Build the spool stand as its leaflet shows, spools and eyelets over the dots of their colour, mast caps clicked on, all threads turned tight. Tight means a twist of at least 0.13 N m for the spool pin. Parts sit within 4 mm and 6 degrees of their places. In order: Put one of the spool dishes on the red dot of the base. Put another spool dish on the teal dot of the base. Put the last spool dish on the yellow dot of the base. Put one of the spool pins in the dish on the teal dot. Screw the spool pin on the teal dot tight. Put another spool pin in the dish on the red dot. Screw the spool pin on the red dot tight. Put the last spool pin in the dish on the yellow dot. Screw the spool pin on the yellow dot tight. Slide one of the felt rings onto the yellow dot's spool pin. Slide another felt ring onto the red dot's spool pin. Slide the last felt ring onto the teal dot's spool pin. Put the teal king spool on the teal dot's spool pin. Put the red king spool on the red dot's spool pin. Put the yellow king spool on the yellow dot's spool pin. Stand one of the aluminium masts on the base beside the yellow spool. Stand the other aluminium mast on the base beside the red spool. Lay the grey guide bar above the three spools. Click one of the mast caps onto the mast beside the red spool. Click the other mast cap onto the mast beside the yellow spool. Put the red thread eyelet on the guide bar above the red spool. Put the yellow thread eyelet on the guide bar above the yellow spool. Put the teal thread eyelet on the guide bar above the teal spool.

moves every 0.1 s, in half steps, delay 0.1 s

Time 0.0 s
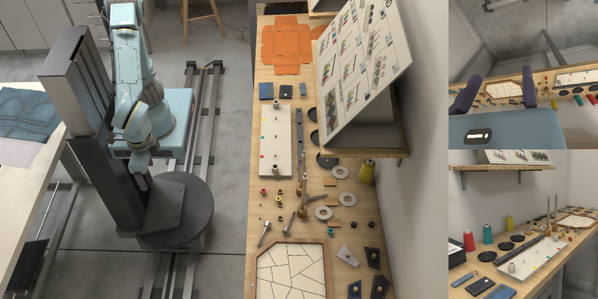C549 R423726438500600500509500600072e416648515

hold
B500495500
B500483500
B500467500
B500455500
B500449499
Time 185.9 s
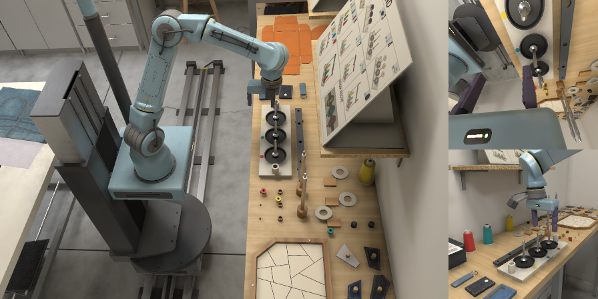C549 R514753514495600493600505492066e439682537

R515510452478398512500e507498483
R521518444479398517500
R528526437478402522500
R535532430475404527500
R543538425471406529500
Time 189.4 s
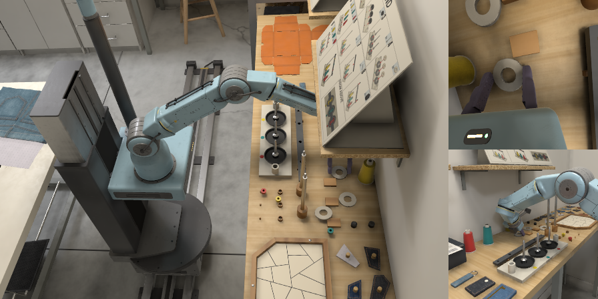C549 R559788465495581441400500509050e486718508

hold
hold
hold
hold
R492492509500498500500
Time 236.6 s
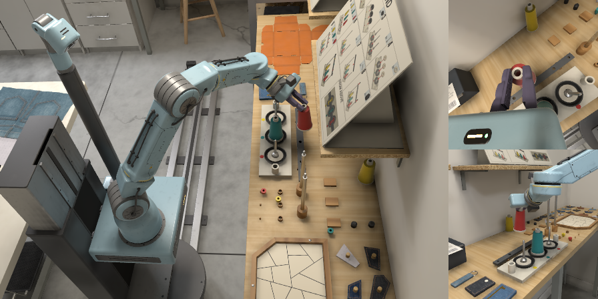C549 R537742498570553453443502418018e446687468

R416478439504528508500
R425490447503524507500
R440496460503516507500
R463502475501510506500
R485508490
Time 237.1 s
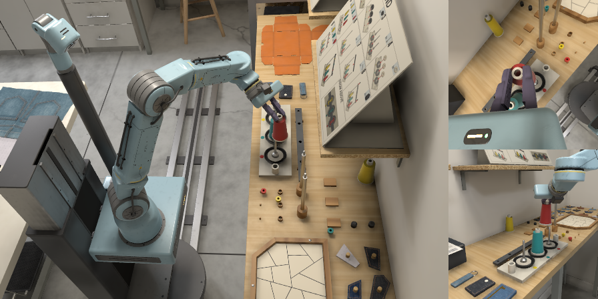C549 R516737483555559441426501433018e432678462

R497510501
hold
hold
R500502500
R499508502
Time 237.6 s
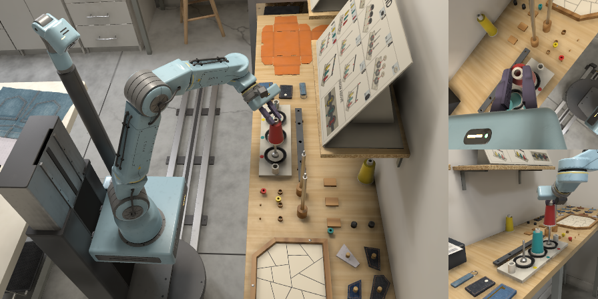C549 R515739482553559440425500434018e431678461

R499516502
R501522503
R499528502
R499538502
R500550500
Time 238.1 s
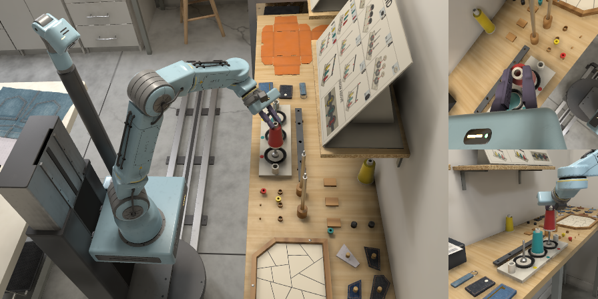C549 R514744482553559440425500434018e433679462

R502556501
R502554501
R500544500e525512502
R500536500
R500522500
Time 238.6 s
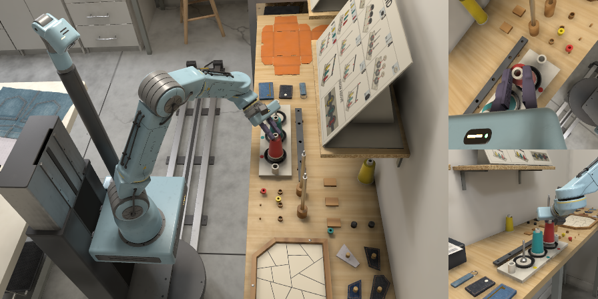C549 R514758482553559440425500434018e439682464

R500516500
hold
hold
hold
R501502498502500501510
R501502498502500501509
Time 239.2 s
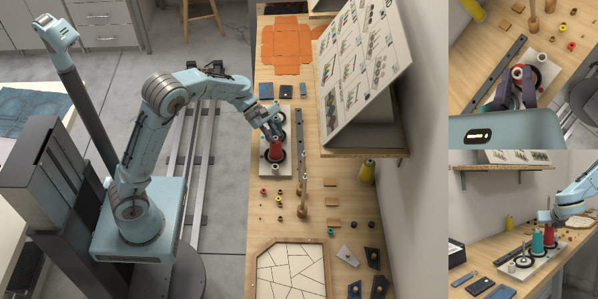C549 R514760482553559440425500434018e441683465

hold
hold
R498494499
R495484497
R503478492500498500503
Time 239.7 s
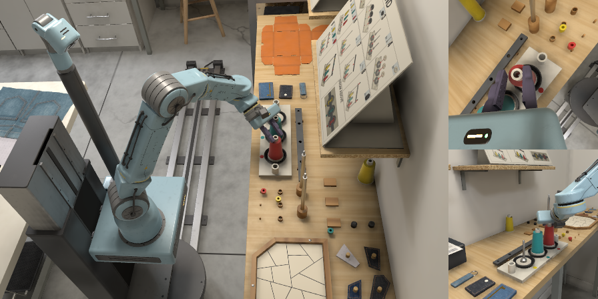C549 R514760482553560440425500434027e441683464

R522480488498496499500
R549488480499490497500
R577500472499484497500
R595508463499480494500
R599510463497476493500
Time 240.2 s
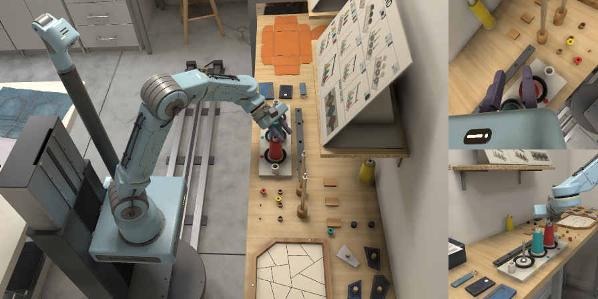C549 R524756477558559444430501429030e442683461

R599506463497474493500
R601506464496472492500
R603504465494472491500e546526468
R602504467496474492500
R601504464496478492500
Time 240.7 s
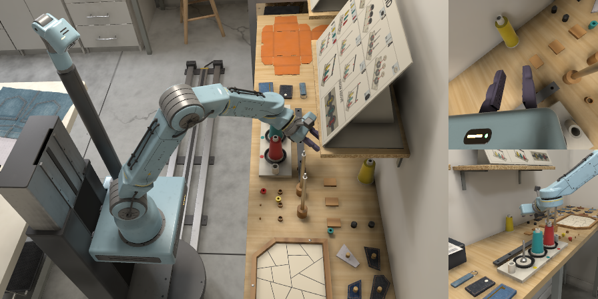C549 R551759468573553457448502414030e453689455

R601504464496484492500
R598506465496488495500
R596506465497492498500
R579504471497496498500
R557502480
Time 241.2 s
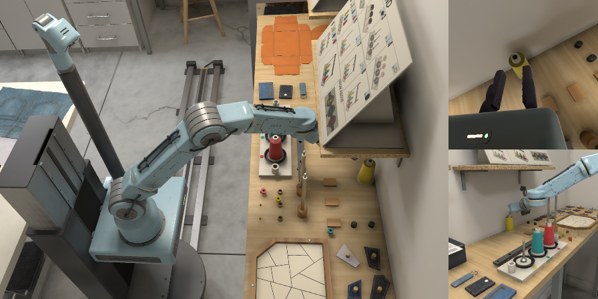C549 R578760458580548466461501408030e467700449

R531502490
R512500496
hold
hold
hold
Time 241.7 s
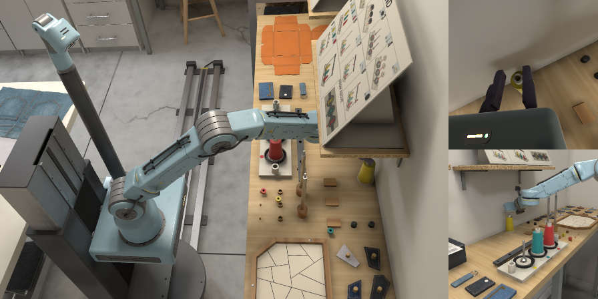C549 R586761455581547466461500408030e473706449

R496506502
R495516504498500499500
R497522505
R501524506
R502518504e508510496
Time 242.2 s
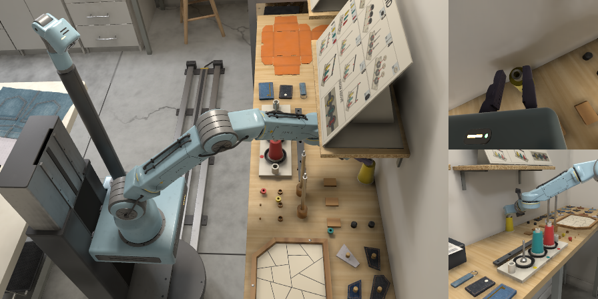C549 R586764456581547466461500408030e473706449

R504512505
R502506504
hold
hold
R498500499500498500471
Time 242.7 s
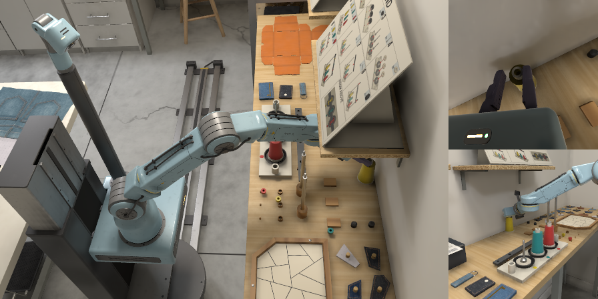C549 R586766457581547465461500408030e474708449

hold
R501500498
hold
hold
hold
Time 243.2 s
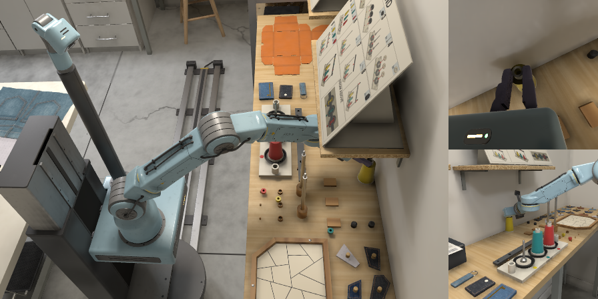C549 R586766456582547466462500408017e474708449

R500500500
R500490500
R500480500
R500482500
R500494500
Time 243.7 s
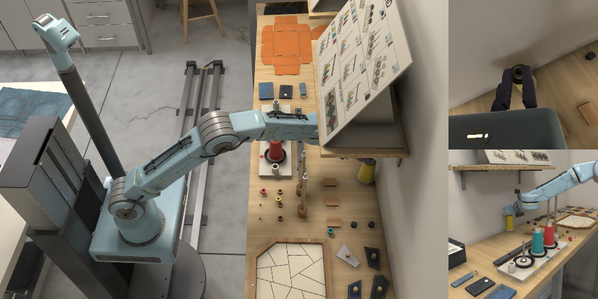C549 R586763456582547466462500408017e474707449

hold
hold
R489494509501502498500
R477488523
R458478544498502499500
R442476558497504498500
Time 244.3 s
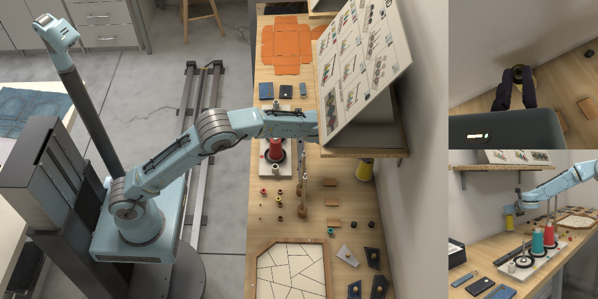C549 R584762459582546466461500408017e472705450

R433474568498504496500
R430476569497504498500
R429476570497504498500
R429474573
R429472573498502499500e461476529
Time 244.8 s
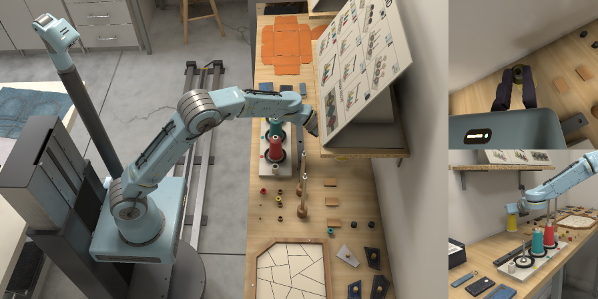C549 R566755476582543462458499409017e461696461

R430470571
R432470570
R430466571502500501500
R433464571502496504500
R433462571504494505500
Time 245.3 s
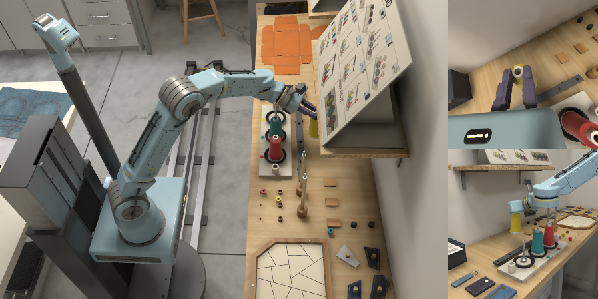C549 R547747496582543461458498409017e449689468

R433462571504494505500
R432466572504494505500
R432474572501494503500
R434480574500494500500
R444490561
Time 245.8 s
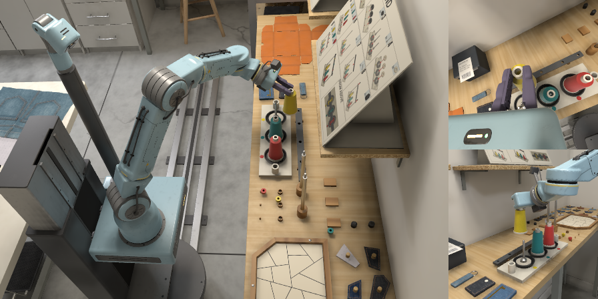C549 R529738516582547467463499407017e439684473

R459498543498498499500
R479506524
R493512510
hold
hold
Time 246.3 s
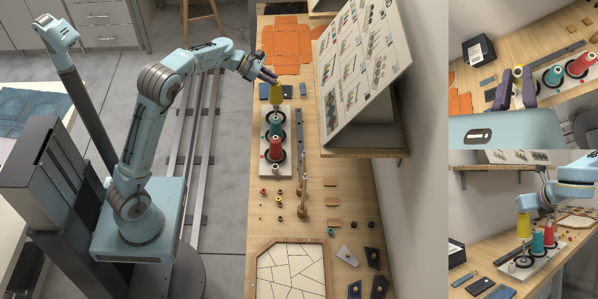C549 R519738526583546469465499406017e436685478

hold
R501508498
R501518498
R501524498e513506499
R500526500
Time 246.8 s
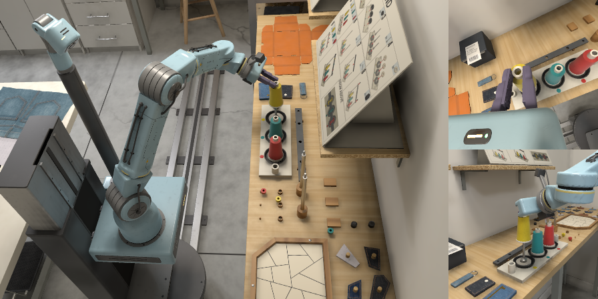C549 R519740526583546469465499406017e436685478

R500538500
R501550503
R502556501
R500554500
R500544500
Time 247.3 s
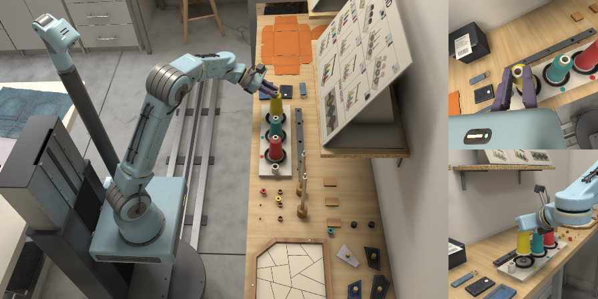C549 R519753526583546469465499406017e440688480

R500534500
R500524500
R500514500
R500506500
hold
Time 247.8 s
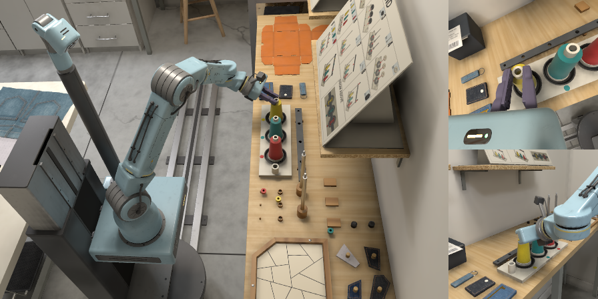C549 R519760526583546469465499406017e443691483

hold
R500502500502500501510
R500502500502500501509
hold
hold
R499494497
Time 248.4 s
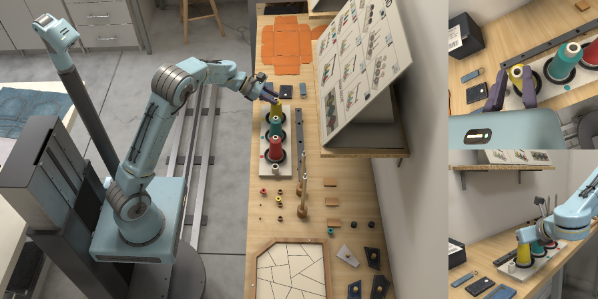C549 R519760526583547469465499406026e443691483

R499482494
R498474484500504500500
R501474469500510500497
R507478442500520500500
R510484413500532500500
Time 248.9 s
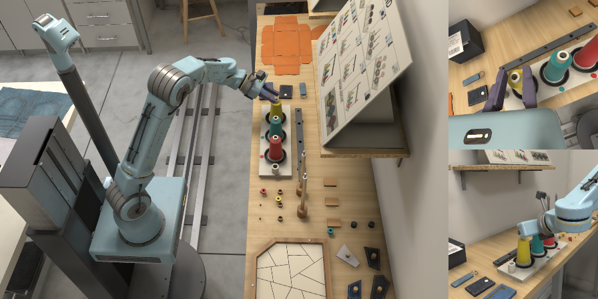C549 R519755522582547466462499408025e441689480

R511490394500542500500
R508494387500546500500e510496475
R506494386502550501500
R505498385503554499500
R507502389500556500500
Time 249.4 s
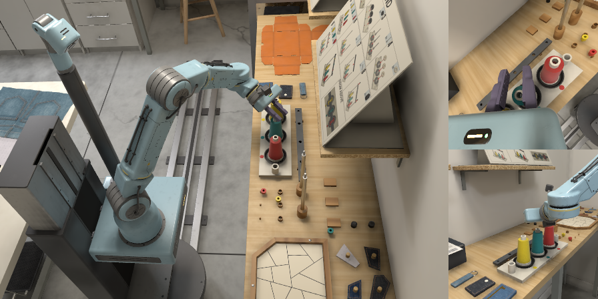C549 R522753495563547438430499428023e442687474

R513506391500554500500
R519508397500550500500
R524510400500546500500
R523510419500536500500
R517508446500524500500
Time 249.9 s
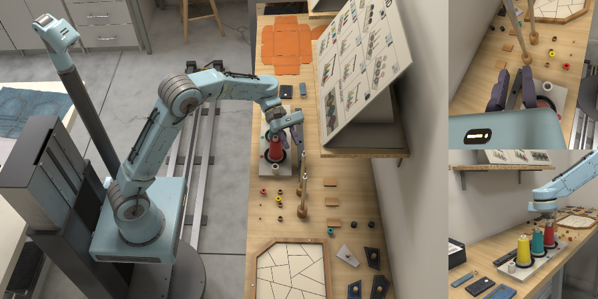C549 R526754465527547416405500470023e451691470

R509504472500514500500
hold
hold
hold
R500500500
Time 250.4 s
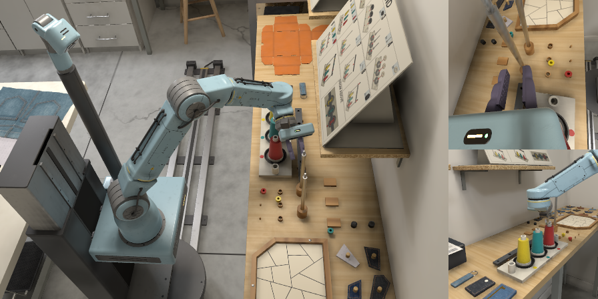C549 R528755457516547413402500482023e455693469

R501500498
R504498483
R508496470499500502500e506498480
R510496461
R511496462
R512498472
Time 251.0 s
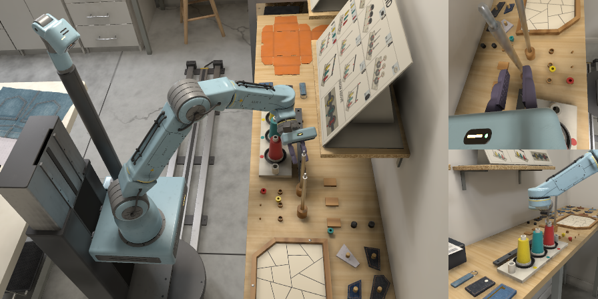C549 R529755452516547413402499482023e455693466

R512500482
R508500491
hold
R500500500
R500500500498500499477
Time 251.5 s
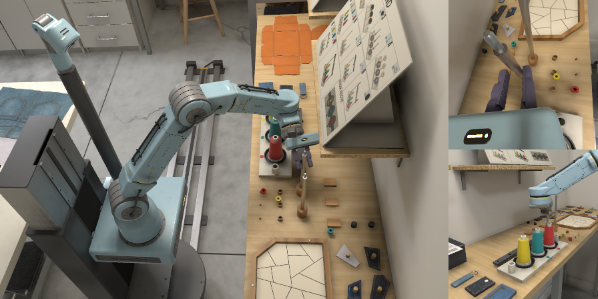C549 R532754447516547413402499482023e456693464

hold
hold
hold
hold
hold
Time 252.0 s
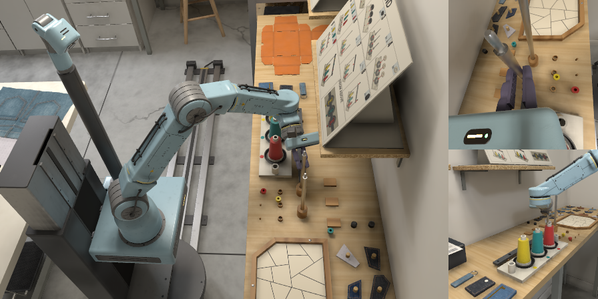C549 R532754447516546413402500482011e456693464

R500498500
R500490500
R498478499
R497466501
R499460502
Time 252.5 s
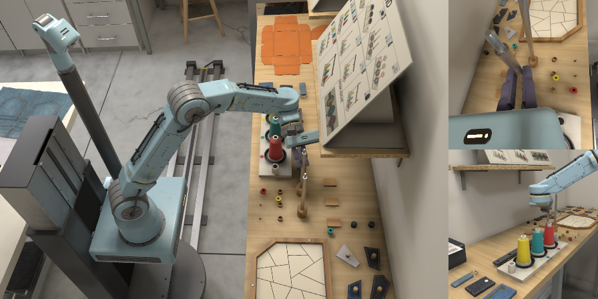C549 R531751447516546413402500482011e455692464

R502464501
R501472498
R498484499
hold
hold
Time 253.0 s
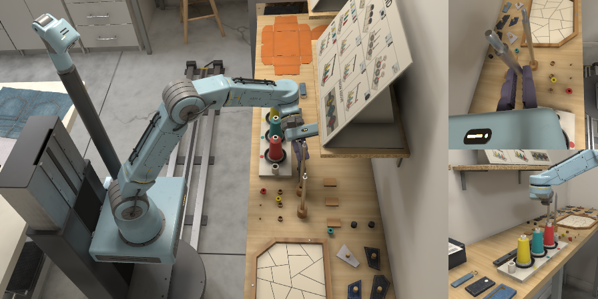C549 R531744447516546413402500482011e452690464

hold
R494488508499498502500
R483478518500492500500
R460474541500482500500
R440478561500474500500
R428484575500468500500
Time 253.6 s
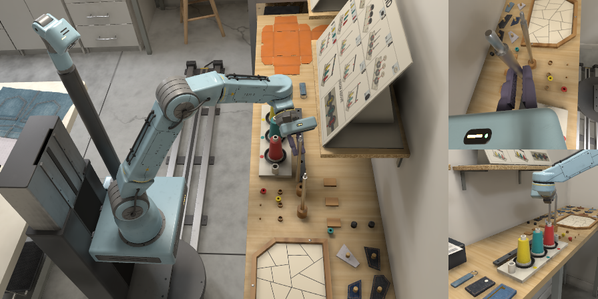C549 R527740452522546414403499475011e447686464

R424490577502466501500
R425492580502468501500
R430494583500470500500
R438496589500472500500
R444496595500472500500
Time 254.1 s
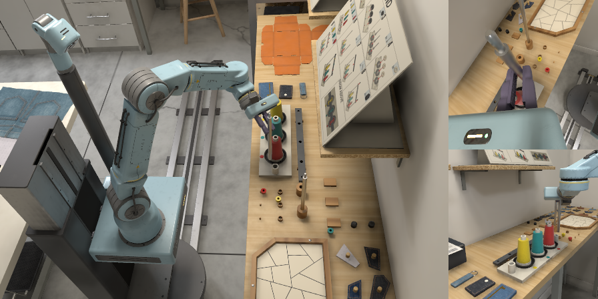C549 R508737473546547425415499447011e428677464

R455496600502476501500
R463496605502482501500
R478498608500488500500
R491498610500492500500e530526556
R510500610
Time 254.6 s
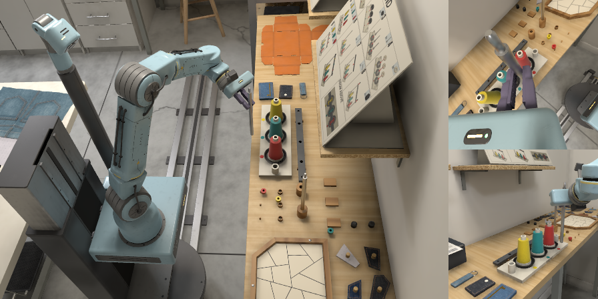C549 R496736501560547436427499431011e424678472

R526502604500498500500
R544506597500500500500
R557508591500502500500
R566510578500504500500
R569510566500506500500
